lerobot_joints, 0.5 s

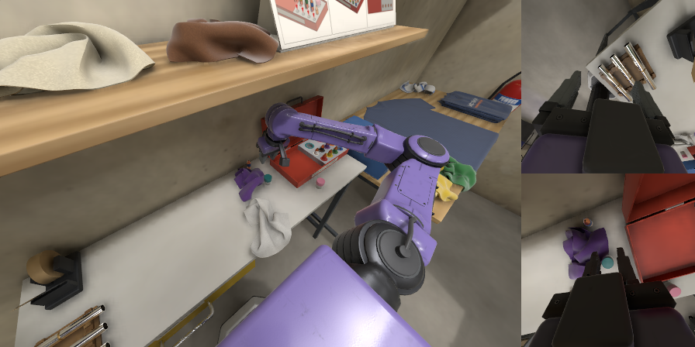R joints 104 85 84 123 -69 -100 79, 475 -364 112, 35 -7 -94, -17 -99 1, 33. L joints 136 105 63 136 39 143 -162, 319 380 121, 0 0 -100, 64 -77 0, 94. Torso joints 671. Base. Head -38 48. Camera 112 -49 555, 53 -41 -74, -62 -79 0
{"right_j1.pos": 104.0, "right_j2.pos": 85.0, "right_j3.pos": 84.4, "right_j4.pos": 123.0, "right_j5.pos": -69.5, "right_j6.pos": -99.5, "right_j7.pos": 78.6, "right_grip.pos": 35, "left_j1.pos": 136.3, "left_j2.pos": 105.1, "left_j3.pos": 62.8, "left_j4.pos": 135.7, "left_j5.pos": 39.2, "left_j6.pos": 143.2, "left_j7.pos": -162.0, "left_grip.pos": 100, "t1.pos": 671.0, "forward.pos": 0.0, "left.pos": 0.0, "turn_left.pos": 0.0, "pan.pos": -38.1, "tilt.pos": 48.0}

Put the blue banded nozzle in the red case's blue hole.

{"right_j1.pos": 97.5, "right_j2.pos": 70.2, "right_j3.pos": 85.2, "right_j4.pos": 109.5, "right_j5.pos": -76.4, "right_j6.pos": -92.4, "right_j7.pos": 78.6, "right_grip.pos": 34, "left_j1.pos": 136.3, "left_j2.pos": 105.2, "left_j3.pos": 63.0, "left_j4.pos": 135.8, "left_j5.pos": 39.2, "left_j6.pos": 143.5, "left_j7.pos": -162.2, "left_grip.pos": 100, "t1.pos": 670.5, "forward.pos": 0.0, "left.pos": 0.0, "turn_left.pos": 0.0, "pan.pos": -38.1, "tilt.pos": 48.0}
